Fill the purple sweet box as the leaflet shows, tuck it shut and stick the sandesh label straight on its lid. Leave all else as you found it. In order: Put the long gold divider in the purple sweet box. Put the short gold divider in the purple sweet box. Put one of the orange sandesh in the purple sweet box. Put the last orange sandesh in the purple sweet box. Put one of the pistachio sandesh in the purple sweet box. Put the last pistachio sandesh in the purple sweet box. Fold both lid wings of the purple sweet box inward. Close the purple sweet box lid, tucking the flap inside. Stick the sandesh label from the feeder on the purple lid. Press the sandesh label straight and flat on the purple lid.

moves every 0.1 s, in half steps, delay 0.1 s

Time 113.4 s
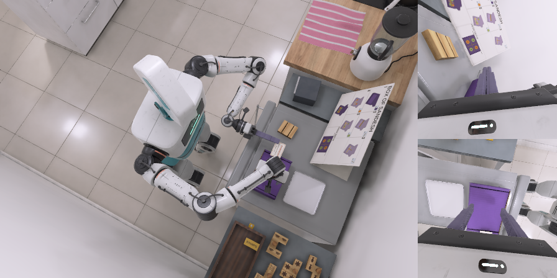C573 R540852306500600500411500545080e475777269 L555858347591503458493403477000e530833438

L468500405500504500500e491526409
L471500412e488520419
L477500433500504502500e488512439
L485500457
L493500481
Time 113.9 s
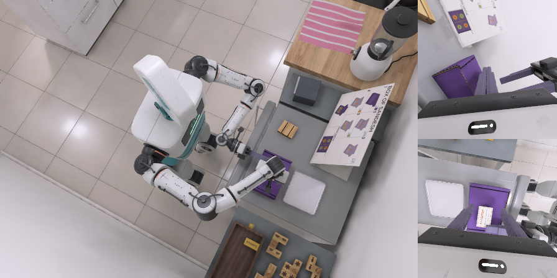C573 R540852306500600500411500545080e475777269 L547858323589503456492403477000e528839414

hold
hold
R500504502500500500493 L493510503
R500510502500500500476 L489518504502502498500
R501516504 L491518505505500497500
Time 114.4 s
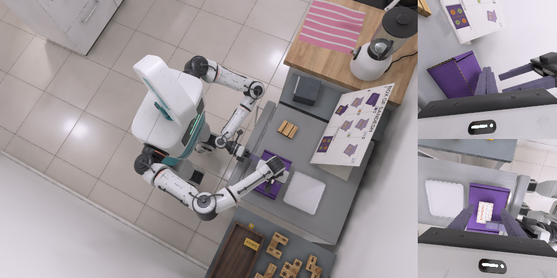C573 R540853306500600500411500546080e475777269 L546859321589504455493403477000e527840412

R503520505500500500460 L498512502507500495500
R503526507500502500473 L500506498514500492500
R503528507500502498479 L500500498520500487500
R503526507 L498496498525500486500
R501524504502500500495 L498494498527500484500
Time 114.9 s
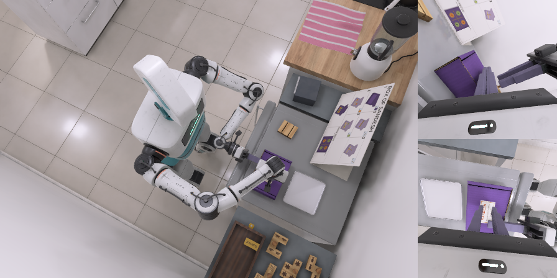C573 R541859308500600500411500546019e477781269 L545861321589503455486407467000e527841411

R501524504 L498496498527500484500e509480485
R502524502 L500496498525502486500
R502522502 L500496498518500489500
R502520502 L500500500511500494500
R500518500 L500498500507500497500
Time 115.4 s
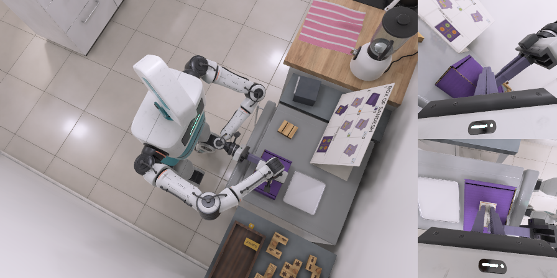C573 R541865308500600501411500546014e478784269 L545860320589501455474419447000e528837407

R500516500 L500498500
R500516500
L500498500498500500512
hold
hold
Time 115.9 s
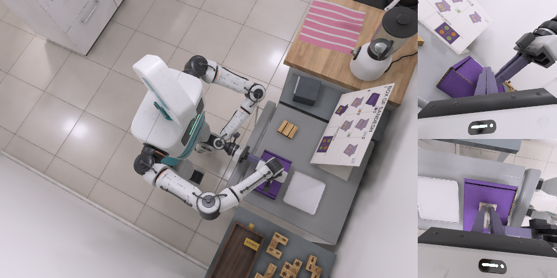C573 R541866309501600501411500546014e478785269 L545860320589502455473422444000e529836407

hold
hold
hold
L498502502
L487500506e495514505
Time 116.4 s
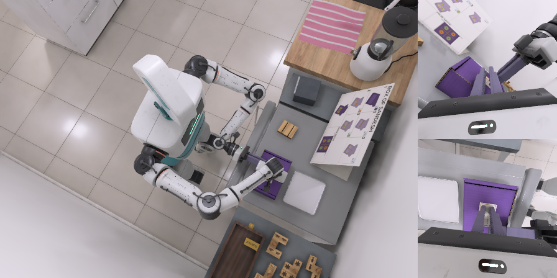C573 R541867309501600501411500546014e478785270 L544860320589501455473421445012e529836407

Re501496504 L476498512502500502503e487528514
L480494521502498502500e486530524
L489490531500498500508e490524537
L504486545500500500500e494520560
L518480562500500500507e496514584
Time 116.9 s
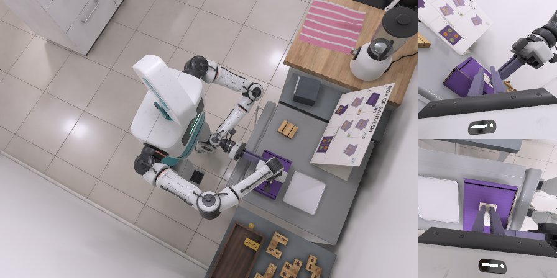C573 R541867309501600501411501546014e478784270 L540859324590502456474421444020e526842412

R498500500 L525476569e494508596
R500490502 L525474569500500500503e497494591
R506486513 L519480556
R512488524 L512486537
R514500525 L507494517
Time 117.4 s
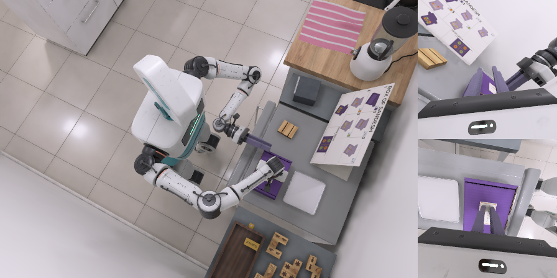C573 R542866309500600501411500546014e479784271 L545853341589503456475421443030e525842435

R513510520
R506516511
R501518504
R500512500
R500510500500500500500
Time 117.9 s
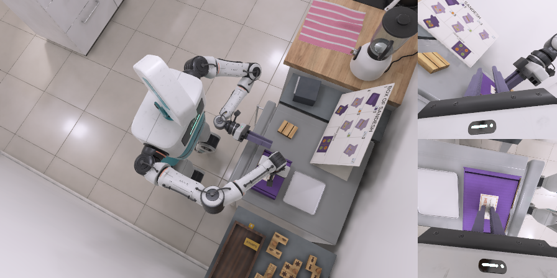C573 R544867314500600501411500546014e481785275 L546851345590503456475421444030e525841438

hold
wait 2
R500508500
R500498500
R501490504
R508486514
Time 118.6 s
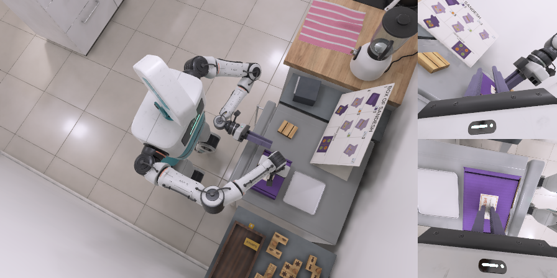C573 R544867314500600500411500546014e481785275 L546852345590503456475421444030e525841438

R512490522
R512500524
R511510520
R506516513
R501516504
